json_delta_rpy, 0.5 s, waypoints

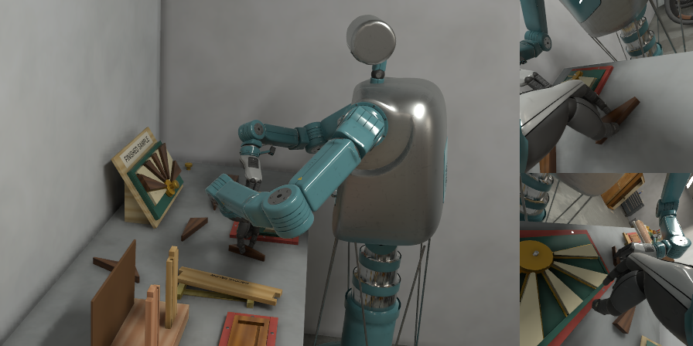R 429 25 835, 15 9 -98, -52 85 0, 21, tips 15 22 124, 15 72 125, 7 44 74. L 349 235 784, 0 0 -100, 29 96 0, 11, tips 15 -29 124, 15 -66 125, 6 -44 73. Base. Camera -125 1620 1529, 29 -90 -34, -94 -33 7

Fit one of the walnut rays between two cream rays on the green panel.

{"right": {"position": {"x": 29.1, "y": -16.8, "z": 0.0}, "rotation": {"roll": -2.9, "pitch": 4.8, "yaw": -20.8}, "thumb": {"thumb_x": -0.1, "thumb_y": 0.2, "thumb_z": 0.0}, "index": {"index_x": 0.1, "index_y": -1.6, "index_z": 0.1}, "middle": {"middle_x": 0.0, "middle_y": 0.1, "middle_z": 0.6}}, "left": {"position": {"x": 12.4, "y": -38.1, "z": 50.8}, "rotation": {"roll": 0.0, "pitch": -0.5, "yaw": 10.5}, "grip": 0.00, "thumb": {"thumb_x": 0.8, "thumb_y": -11.6, "thumb_z": -3.1}, "index": {"index_x": 1.0, "index_y": 10.4, "index_z": -3.1}, "middle": {"middle_x": 0.1, "middle_y": -0.1, "middle_z": -5.8}}, "base": {"forward": -0.1, "left": -0.3, "turn_left": 0.0}}
